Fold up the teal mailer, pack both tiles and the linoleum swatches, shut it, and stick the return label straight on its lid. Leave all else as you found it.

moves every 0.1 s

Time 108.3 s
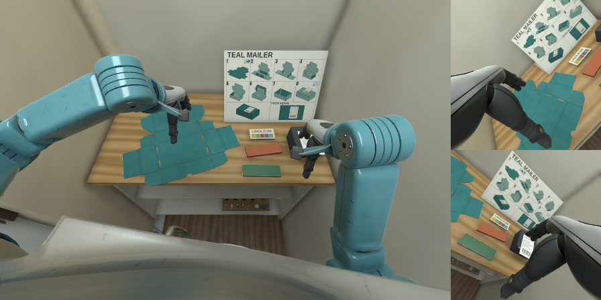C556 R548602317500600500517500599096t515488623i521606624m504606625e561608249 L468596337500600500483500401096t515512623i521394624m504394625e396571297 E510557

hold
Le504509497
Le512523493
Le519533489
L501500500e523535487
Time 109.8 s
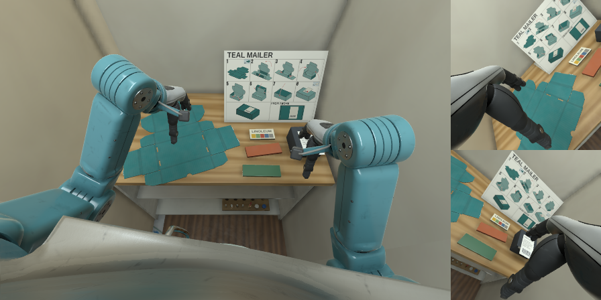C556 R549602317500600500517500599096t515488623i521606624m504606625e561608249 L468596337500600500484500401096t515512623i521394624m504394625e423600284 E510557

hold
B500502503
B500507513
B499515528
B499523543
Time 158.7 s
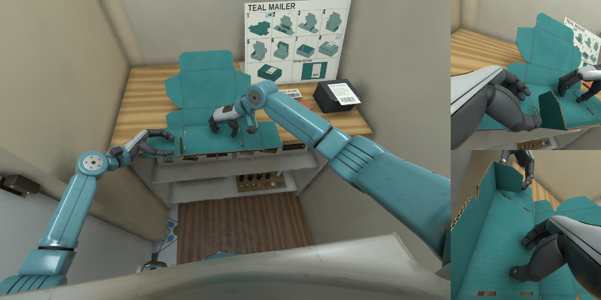C556 R497634360502600505406500533047t515516624i521578625m504578625e567585300 L451629343587548512517495401043t515482624i521424625m504424625e411605241 E492557

Ri500505500 L479498521498491512500t500501500
L478498524498489512500
L478498525498489511500
Rt499500501 L478499528499489511500
L479500534499488510500
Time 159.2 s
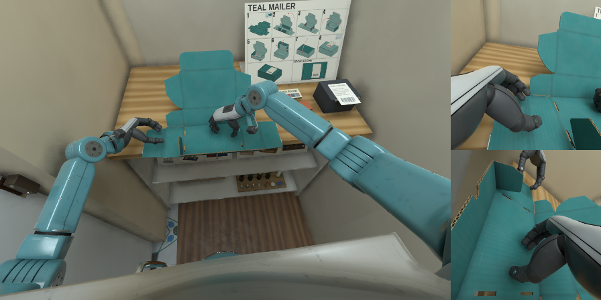C556 R497634360501600505406500533047t516516624i521578625m504578625e567585300 L439629355572565525535498406044t515483624i521424625m504424625e410603248 E492557

Ri500504501 L485501543500489507500
L490501550500490503500
L493501554500490501500
L495502553500491500500e515475546
Ri500504501 L501503547502493497500e512473542
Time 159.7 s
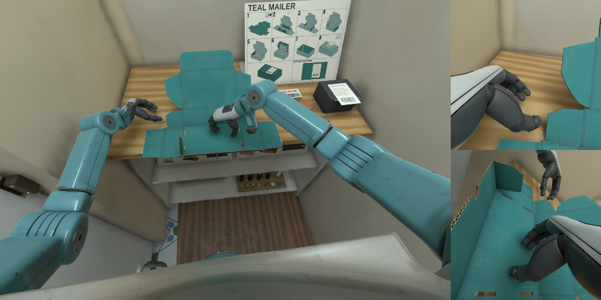C556 R497634360502600505406501533047t516516625i521578625m504578625e567585300 L433629380563569537551500414044t515483624i521424625m504424625e418595269 E492557

Ri500504502 L507503539504495493500e513475534
L516504524507498489500e513486520
Rt499500500 L521505508509501486500e511497507
L516506493508505486500
L508505484507507487500
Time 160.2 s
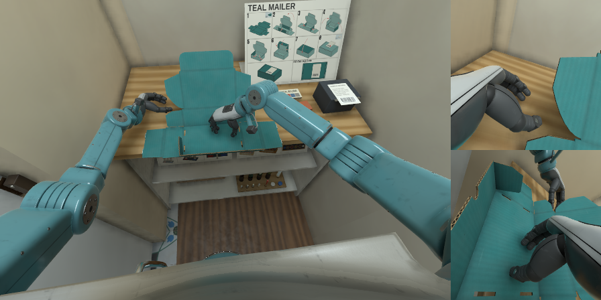C556 R497634360501600505406500533047t515516625i521577626m504578625e567585300 L441630389574551544551499414044t515483624i521424625m504424625e423589278 E492557

L504504480507509487500
Ri500505500 L506503478507510488500
L510503476505511491500t497503500
Ri500506500 L513499478503511494500
Rt501500500 L517496483501511497500
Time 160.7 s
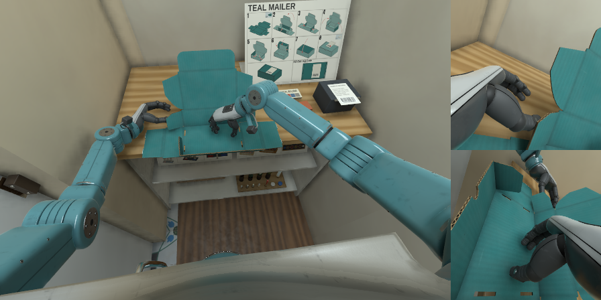C556 R497634360501600505406500533047t515516625i521578625m504578625e567585300 L445629377588532534536500407043t515482624i521424625m504424625e422595272 E492557

L522495489500510498500
L526496494500506499500t499502501
L529498499t500503501
L528502506
Rt501499500 L524505512t501502500
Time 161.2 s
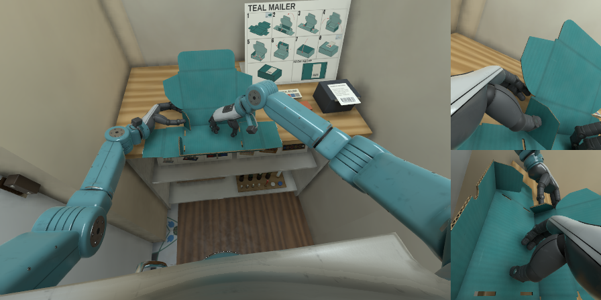C556 R497634361502600505406500533047t515516624i521578625m504578625e567585300 L459627375592531526527500404044t514483625i521424625m504424625e426597270 E492557

L517507516
L512507517t501501500
L508505517
L507504514t501499500
L504502509
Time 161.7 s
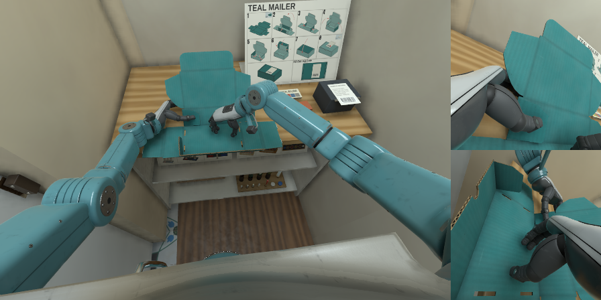C556 R497634360502600505406500533047t515516624i521578625m504578625e567585300 L465630382592530526527500404047t515486625i521424625m504424625e432587282 E492557

Lt501497500
Ri500505501
Lt500495499i500502500m500501499
Rt501499500 Lt500492499i500504500m500503499
L500501496500502501500t500493499i500503500m500502500
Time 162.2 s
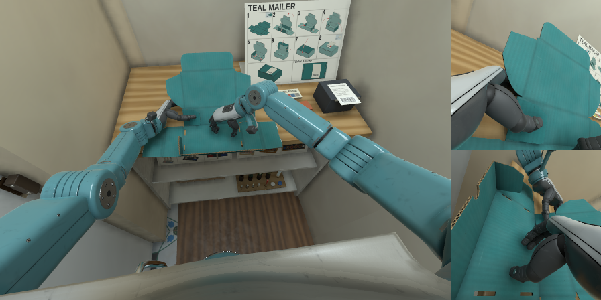C556 R497634361502600505406500533047t515516624i521578625m504578625e567585300 L465630382592530525526500404043t515484624i521427625m504426625e432586283 E492557

L498501486500505501500t500496500i500499500m500499500
Ri500504501 L497501478500507501500t499501500i500496500m500496500
L496500475500508500500t499504500i500495500m500496500
L496500474499508501500t499504500i500496500
Rt501499500 L497500475498508502500
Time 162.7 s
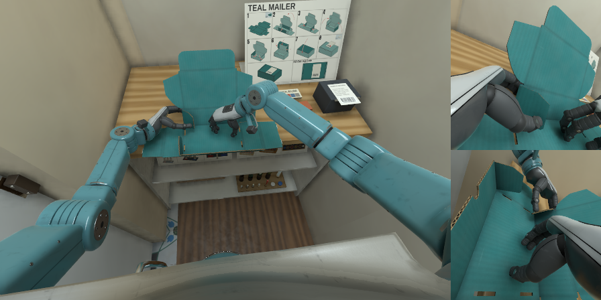C556 R497634360501600505406500533047t515516624i521578625m504578625e567585300 L464629369594532513514500401048t515484624i521420625m504422625e427595272 E492557

L490499483498507504500t500501500e481506487
L477500496497503505500e479496499
L468499502496500509500
L468497500496498513500i501502500
L472495496496497516500
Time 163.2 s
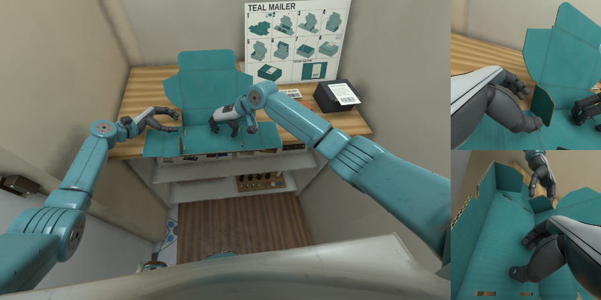C556 R497634360501600505406500533048t516515624i521578625m504578625e567585300 L451628366587548508512495401049t515485624i521421625m504422625e416595268 E492557

Ri500505501 L478495493495496518500i500501500
L481496491495496518500
L482496491496495516500
L486497494498496511500
Rt500500501
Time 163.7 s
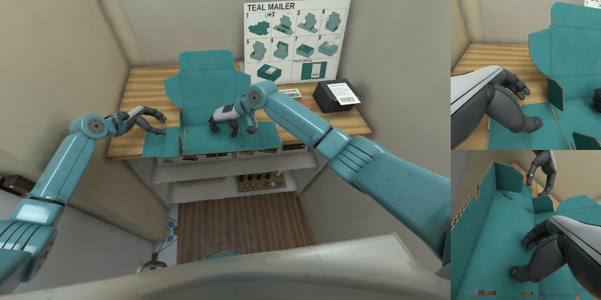C556 R497634360501600505406499533048t516515624i521579626m504578625e567585300 L442627361571570510521494402048t515485624i521422625m504422625e405595261 E492557

hold
Rt499500500i500503501 L495500502
Rt499500500
Lt500493500i500490500m500490500
Rt499500500 Lt499483501i499493501m500481501
Ri500503500 Lt499483501i501481499m500481501
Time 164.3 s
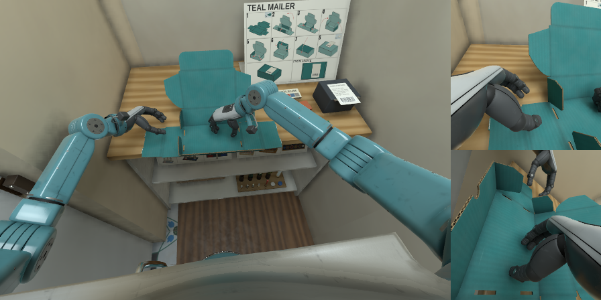C556 R497634360501600505406499533048t516516625i521579626m504578625e567585300 L442627361571570510520494402050t515482624i521417625m504417625e404595261 E492557

Ri500502500 Lt500483500i502481497m500481499
Lt501489499i503481496m500480497
Li502481494m500481496
Li502482493m500481494
Li502482491m500481492
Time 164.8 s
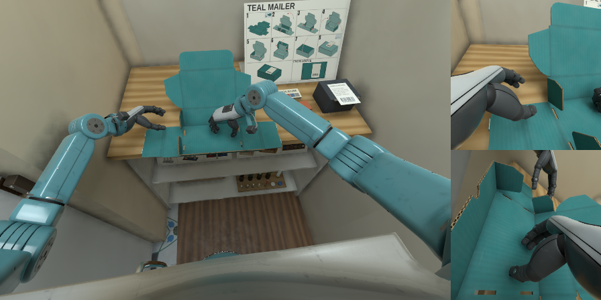C556 R497634360502600505406500533048t515516625i521579625m504578625e566585300 L442627361571569510520494402063t515461624i524385619m504381622e404595261 E492557

Li501484491m500482491
Ri500501500 Li501486490m500485492
Rt498500499 Li501489491m500489494
Li501492492m500492495
Ri500500501 Li501492491m500494496
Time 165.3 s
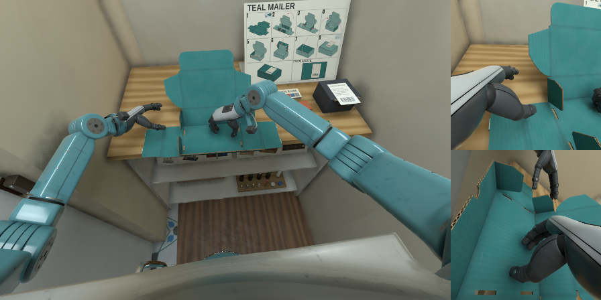C556 R497634360502600505406500533048t515516624i521579625m504578625e566585300 L442627361571569510520494402084t515461624i526365606m504359611e404595261 E492557

Rt499500500 Li501493492m500494497
Ri500500501 Lt500499500m500495497e504502500
Rt501500500i500500501 Lt500497499m500495497e512507500
L496502501499500500500m500495495e520510500
L500502501t500501500m500496496e523511501
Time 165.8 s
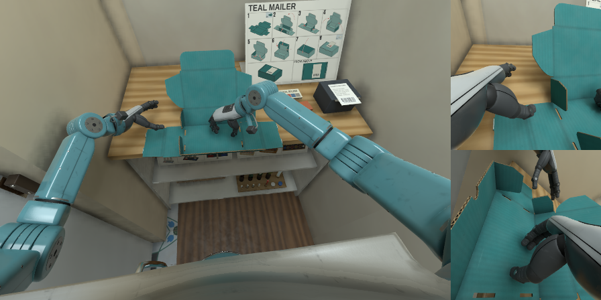C556 R497634361501600505406500533046t514516624i521576625m504578625e568585300 L442627362571569510521493402091t515459624i527357597m504349605e410597261 E492557

Le524509502
Lt500503501
Ri501502501 Le508502500
Ri501502501 Lt500501500
Rt500500501i501503501 Lt499501501
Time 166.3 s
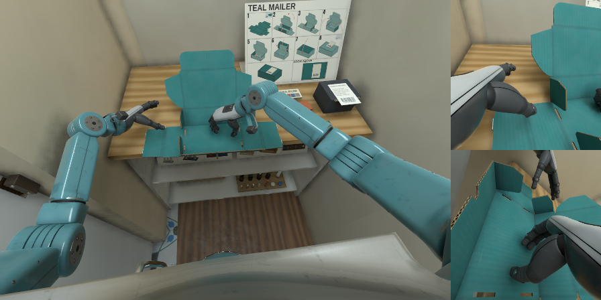C556 R497634361501600505406499533047t515516624i521577625m504578625e567585300 L441627362571570510521493402095t515462625i527357597m504347602e417600262 E492557

Lt499502501
Ri500503501
L500501496500501502500
Rt501500500 L500501483500502508500
L499502470501504514500t500502501
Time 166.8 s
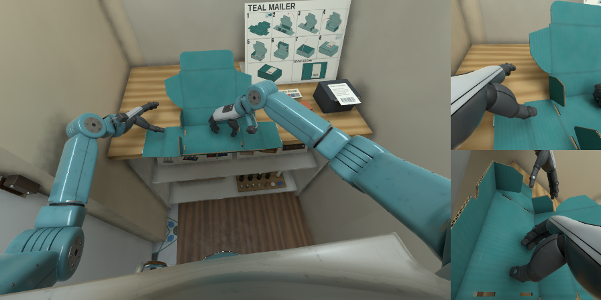C556 R497634360501600505406500533047t515516625i521577626m504578625e567585300 L441627358568573509519494402096t514464626i527357597m504347602e415601259 E492557

L500502464501505517500t500504501
L500503464500505518500t500506501
L500503464500505517500t499507501
L500503464500505517500t498506501
L500503464500505517500
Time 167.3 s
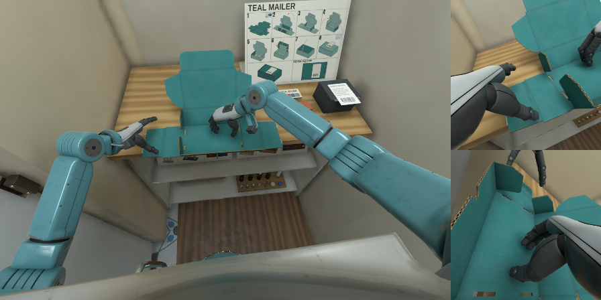C556 R497634361501600505406500533047t515516625i521577626m504578625e567585300 L440629339542590506512501401096t513472628i527357597m504347602e410604243 E492557

Ri500504500 L500503464500505517500t500501500
L500503464500505517500t501499500
L500504464500505517500
L500504463500505517500t500499500
L501507463500504516500
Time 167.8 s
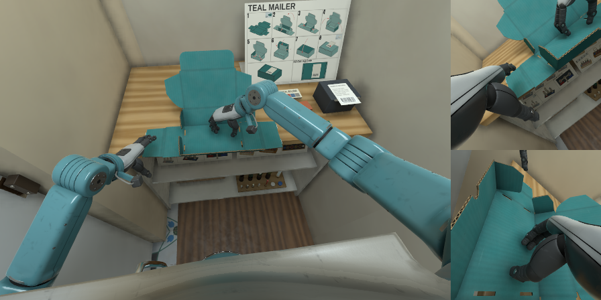C556 R497634361502600505406500533047t515516624i521578625m504578625e567585300 L439630319513599505503505400096t513473628i527357597m504347602e406605228 E492557

Ri500503501 L501516464501503512500
L502526469501502507500
L501534479501501503500
Rt501499499 L500536491
L500531504
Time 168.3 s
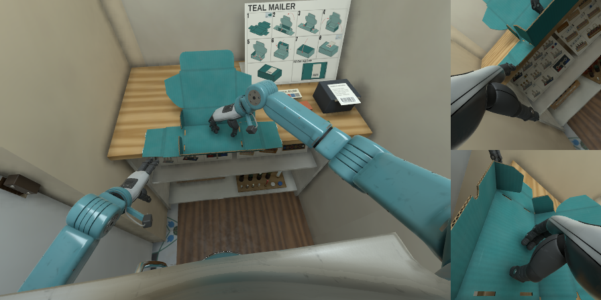C556 R497634361502600505406500533047t515516624i521578625m504578625e567585300 L439643305500600507499507400096t513472628i527357597m504347602e407603213 E492557

Rt501499500 L499523514
L498512522
Rt500500501 L498501523
L500488515
Rt499501500 L501479506m500499500
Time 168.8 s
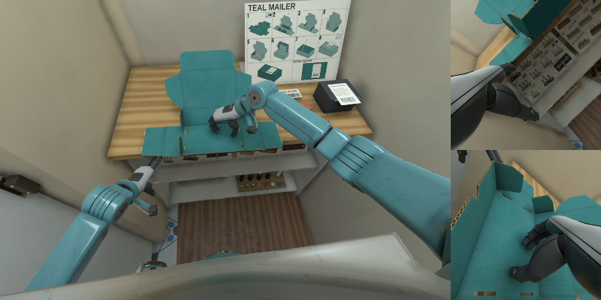C556 R497634360502600505406500533047t516515624i521578625m504578625e567585300 L439647313500600507499507400096t513472628i527357597m504349604e408605219 E492557

L501473504498501500500m501496497
L500470505496502501500i500499499m501494493
Ri501503501 L500467507493504501500i500497496m501497496
L500465509491506500500i499494494m500498498
L501464511490507501500i499493491
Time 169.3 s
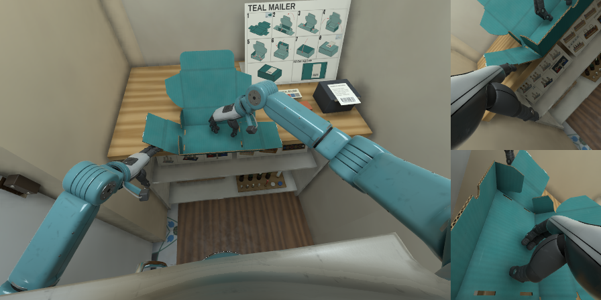C556 R497634361502600505406500533047t515516624i521578625m504578625e567585300 L439634314500600499495499400096t513472628i527359599m505346601e405604230 E492557

L503464512490509501500i499493491m499500499
Ri501502501 L506464512490511501500i500495493m499502502
L506467513491513501500i502499499
L504475513494515501500i503504505m500501501
Ri501501501 L501482513496517501500t500499499i504509511
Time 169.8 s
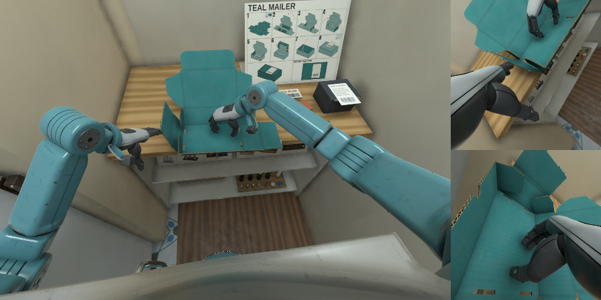C556 R497634361501600505406499533047t515516624i521578626m504578625e567585300 L441615320495598483473482405096t513473628i526353593m504346602e404598252 E492557

L499487513498518501500t500498499i504512513
L498490513499519500500i503511511
L498493514500519500500t500499500i501505505
L498495515500518499500t500502500i499495495
Ri501501500 L497497515501518499500t500504501i497487486
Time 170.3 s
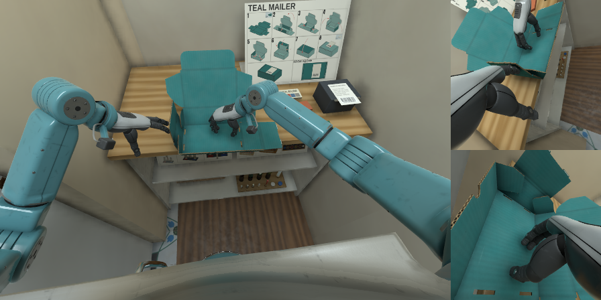C556 R497634361501600505406499534047t515516624i521578626m504578625e567585300 L440610327489598483444480420096t513471627i528365606m504347602e402592262 E492557

L496499516502518498500t499504501i495487485
L496500516502518498500i495488483
L496501517502518498500t500499499i497491485
L496501517502518498500t501496499i502495493
Rt500499500 L496501515502516498500t501497499i507504507
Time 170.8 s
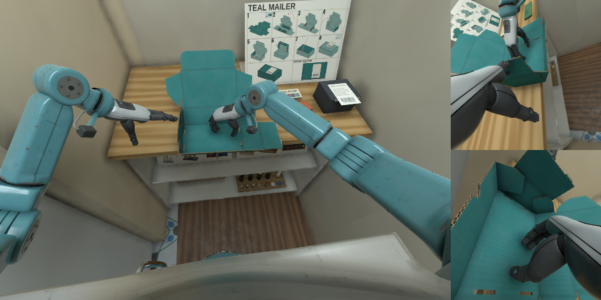C556 R497634361501600505406500534047t515516624i521579625m504578625e567585300 L438610335488599491420484442096t513473627i522348584m504347602e401587268 E492557

L498501509501509499500t500500501i512505509
Ri501500500 Li512511514
Ri501499501 L499502500500501500500i512514516
Rt501499501 Lt500500499i512513514
Ri500499501 Lt500498499i511507507
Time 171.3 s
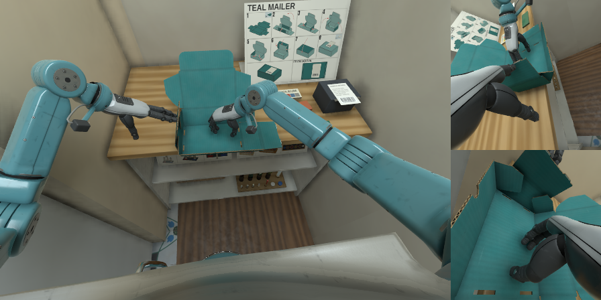C556 R496634360501600505406499533047t515516624i522579625m504578625e567585300 L438609338490599494416489447096t513473628i529356596m504349604e400586269 E492557

Li510500499m501496496
Lt500500501i507496493m501495494
R502511499t501496500i499501500m500502500 L495497496i503498498m501499499
R500508500 L489481495t500501500i499503504m499503504
R499504501t501496499 L495474501500501501500t500502499m499504504
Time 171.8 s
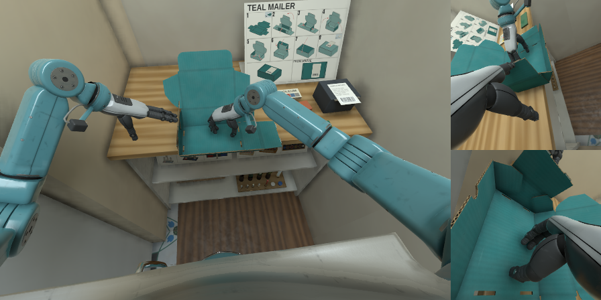C556 R496634360502600504406500533050t515514625i522579625m504579625e566585300 L437607337489599493416487448096t513472628i531354594m505346601e399586269 E492557

R498501501500500500500 L499503501499500499500
Rt499500500i499502501 Lt500501500m500502502
Ri499502500 L498504501499500500500i499503504m500504504
Rt500501500 Lt500499500i494520519m500520515
Rt500501500 Lt501497499i493524522m500527517
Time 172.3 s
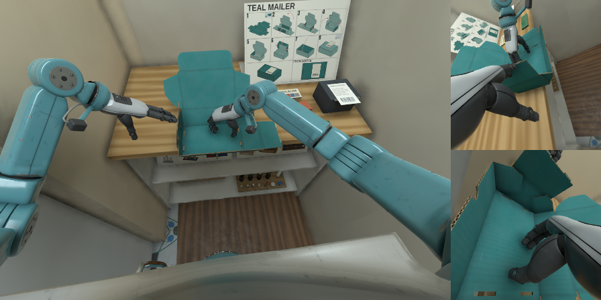C556 R496634360501600505406500533052t515513624i521580626m504580625e566585300 L438607337491599494415489448096t513473627i529357598m504356611e400586269 E492557

L498502502500500500500i494526522
Lt502498499i497524515m500514505e507505501
Lt503499499i500517509m500509502e512508501
L499504499t501500500m500507502e514508501
Ri501501500 Lt499501500i502504502m500505501
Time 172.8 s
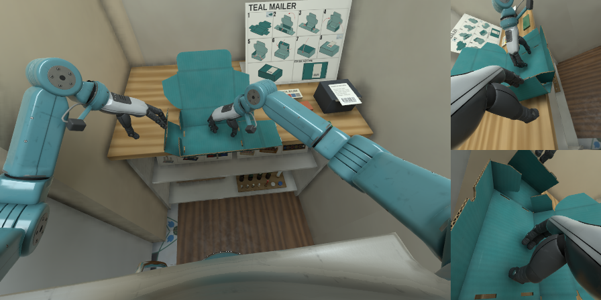C556 R496634360502600505406500533051t515514624i520580625m504580625e567585299 L438607337492599494415490448069t516469626i521388621m504383624e404588269 E492557

Li503500500m500503501
Li503496498
Li504494497m500503501
L500500500500500500500i503494496m500504501
Li503495496m500505501
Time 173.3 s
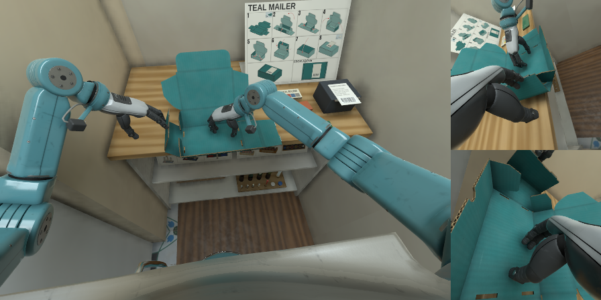C556 R496634360502600505406500533052t515514624i521580625m504580625e567585300 L438607337492599494415490448070t514470626i524382618m504388625e405589269 E492557

Li502497498m500504501
Li501499500m500504501
Li500502502m500504502
Li499505503m500505502
Li498507503m500505501
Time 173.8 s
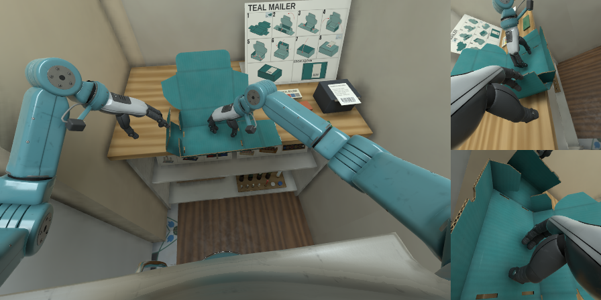C556 R496634360502600505406500533052t515514624i521580625m504580625e567585300 L438607337492600494415490448068t514470626i526380617m504394627e405589269 E492557

Ri500499500 Lm500505501
Li499505502m500505501
Lm500505501
Li500504502
Li500504502
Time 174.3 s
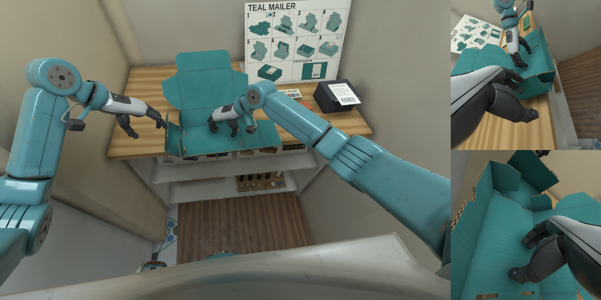C556 R496634360502600505406500533052t515514624i521580625m504580625e567585300 L438607337492600495415490448061t514470626i523386619m504402629e405589269 E492557

hold
Li501503502
hold
hold
Le506503501
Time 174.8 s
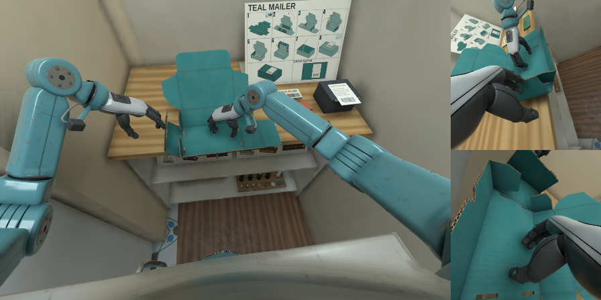C556 R496634360502600504406500533052t515514624i521580625m504580625e567585300 L438607337492600495415490448060t514470626i523388621m504402629e405589269 E492557

Li501501500e515507502
L501501500i502500500e521510503
Le520508503
Ri500499501 Li502498499
Li501499499
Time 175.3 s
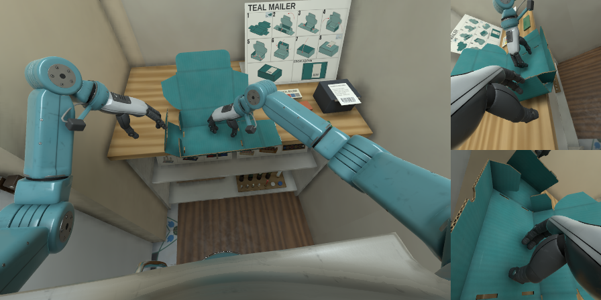C556 R496634360502600504406500533051t515514624i521580625m504580625e567585300 L438607337492600494415490448060t514470626i524387621m504402629e412592270 E492557

hold
Li501499499
Li501500500
Ri501499499 L500501500
Li500501501
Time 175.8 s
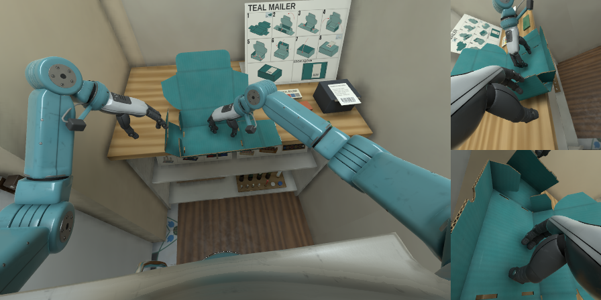C556 R496634360502600505406500533051t515514624i521579626m504580625e567585300 L438607337492600494415490448061t514470626i524385619m504402629e412592270 E492557

R500496500 L502489501i500502501e495494505
R500486500500499499500 L506471503500499500500i500503501e486482513
R500478501500498499500i499501500 L518469510501498499500e485476517
R499476500 L533485517502496498500i499500501m500506500e499483517
R499477500499499499500 L543500521502495498500t500504499i498502502m500512499
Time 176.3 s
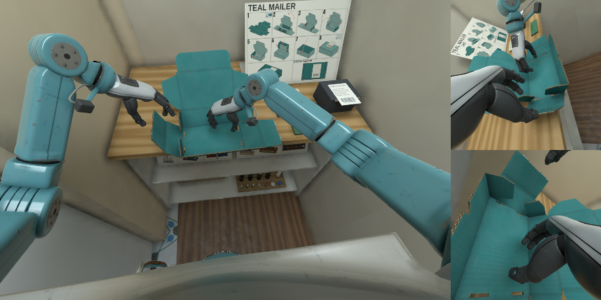C556 R496627360503600504405501531051t515514624i521579625m504580625e568583301 L445598341493600495417491445059t514470626i524387621m504404629e409585276 E492557

R499477500499498499500 L547505522502495497500t501508499i498505503m500514498
R499477500 L548509519502495498500t501512498i498508503m500512497e524498513
R499477500500499499500 L547515514501495499500t501512499i499508503m500508498e514494510
R505482496497503501500 L537518510501495499500t500508499i499507502e508496506
R512491490494508505500 L522518506502494499500i500506501e506503499
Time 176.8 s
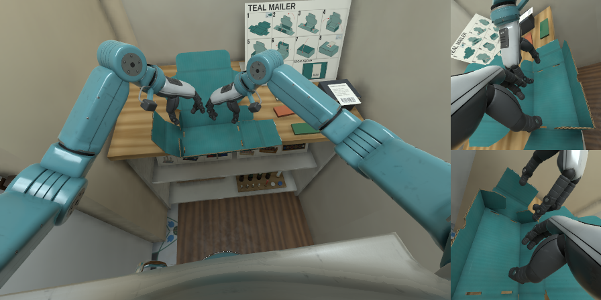C556 R497615359502600501405502533051t515514624i521580625m504580625e569579304 L470605350496600496423494437059t515484624i521398625m504421626e419583282 E492557

R518498485491512507500 L513517504503493500500t500501500i500506500e502507496
R519499484491514508500 L510516503503493500500i500505500m500501500e498504496
R519499484491514508500 L508516504503494500500i500504500e499504496
R518499484491514508500 L508517504502494500500i500504500e503506495
R519500484490513509500 L508517503502494500500i500504500
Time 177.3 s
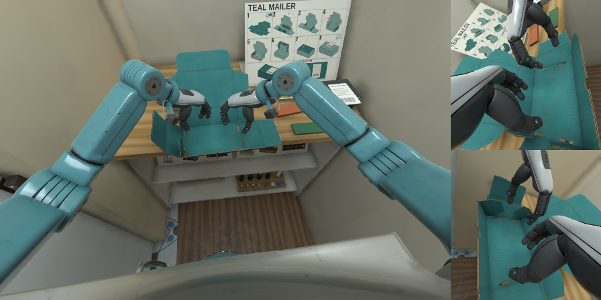C556 R506614350486598487417496555051t515514624i521580625m504580625e581585296 L475613352496600500431497428055t515484624i521406625m504422626e420585280 E492557

R519500484490513509500 L506517503502495500500i500504500
R519500484490514508500 L503516502i500504500
R519499484491514508500 L502516501i500505500
R519499483491514508500 L501516501i500505500
R519500483491513508500 L501516501i500505500
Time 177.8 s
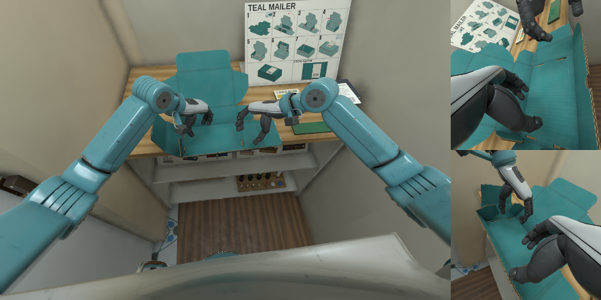C556 R516614341467591476434495575051t515514624i521580625m504580625e594589284 L476622353496600501433498426052t515484624i521413625m504422626e422588278 E492557

R518501484491513508500 L500516501i500504500
R517502484491514509500 L500515501i500504500
R516503485492514510500 L500515500i500504500
R514506486493514510500 L500515501i500505500
R512508487494513511500 L500516501i500505500
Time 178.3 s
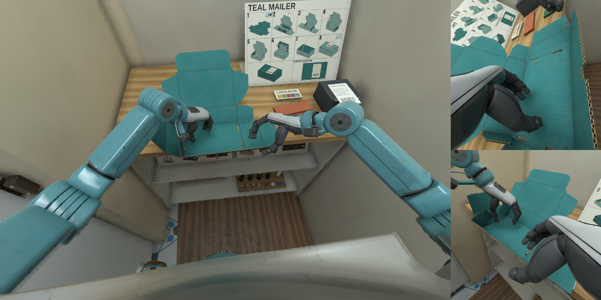C556 R523615333445580475456497590051t515514624i521580625m504580625e604591268 L476630354496600501433498426048t515484624i521420625m504422626e423590276 E492557

R510510488495513512500 L500516501
R508511488496513512500 L500513500
R507513489497514512500 L499509499
R507513489497514512500 L499506499
R506514489497513512500 L498505499
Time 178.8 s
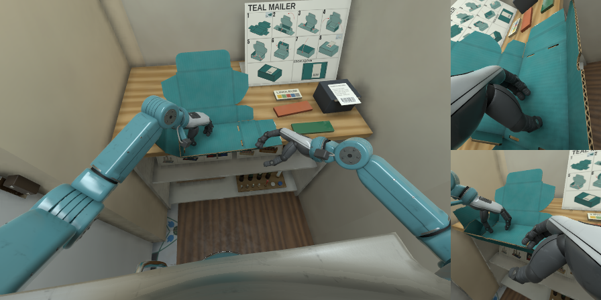C556 R527620327424564487480497598051t515514624i521580625m504580625e606594250 L476635354496600502433499426047t515484624i521423625m504422626e424592275 E492557

R506514490497513512500 L498506498
R506514490497513512500 L497508498
R506514489497514512500 L497510497
R505514489497514512500 L496512497
R503511493498510509500 L496512497m500500499
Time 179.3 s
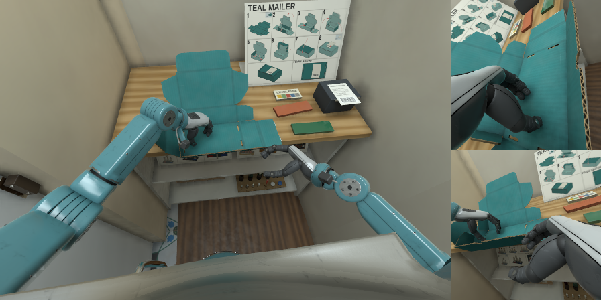C556 R529627323411546504504500600051t515514624i521580625m504580625e602596233 L476635354497600503433500426047t515484624i521422625m504422626e423592275 E492557

R501505498
R500502501500501501500
hold
Lm500500501
Li500501501
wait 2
L497512497498499502500
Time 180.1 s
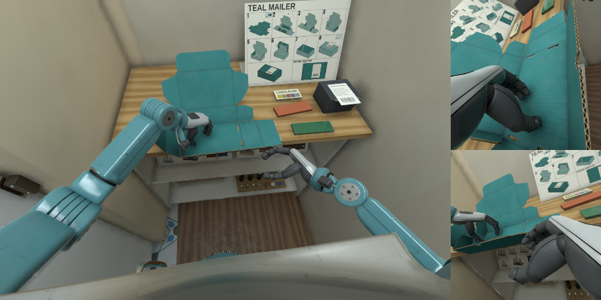C556 R529627322410544506506500600051t515514624i521580625m504580625e601597231 L476635354497600503433501426047t515484624i521422626m504422626e423592275 E492557

R500500502 Lt500501501
hold
hold
R499501502500501501500t500501500 Lt500502500
R495503506500503504500i500499500
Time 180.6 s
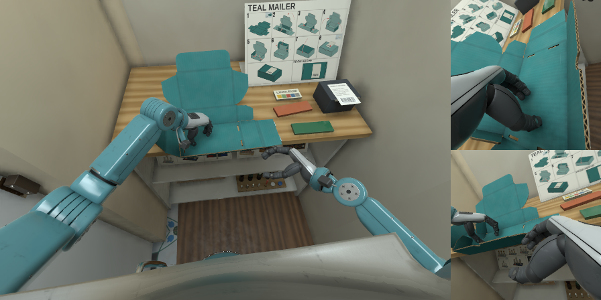C556 R529628323410543506507500600051t515514624i521580625m504580625e601597231 L476635354497600503434500425046t515483625i521422626m504422626e423592275 E492557

R492505510501505507500t500509499i500495500m500497500
R490506513501507509500t500502500i500498500m500498500 Lt501502500
R490505515501507509500t500506500i500496500m500498500
R494503521501503506500t501514498i500490499m500494499
R498500528500499502500t500502500i500499500m500499500 Lt501503500
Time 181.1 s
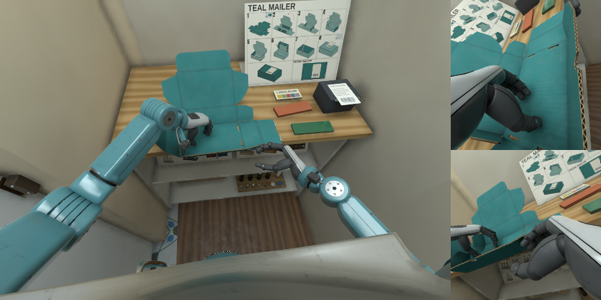C556 R525629332406530514515500599032t516526623i521570625m504575625e593603234 L476635354497600503434501425046t515483624i521422626m504422626e423592275 E492557

R494497530500493500500t500495500i500504500 Lt501503500
R486495527500489500500t499491501i500508501
R478495520500486500500i501506501
R473496512500485499500i501505500
R472499501500486499500i501504500
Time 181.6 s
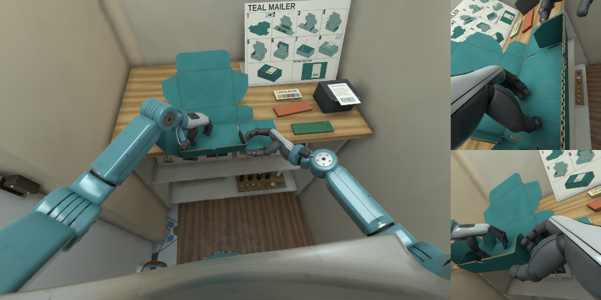C556 R515627341405531494493499600045t515518624i521578625m504576625e589604252 L476635354497600504434501425047t515484624i521423626m504422626e423592274 E492557

R475503492499489500500
R481505485499494500500
R486505483i500498500
R491505483 Li501500500
R494504488m500499500
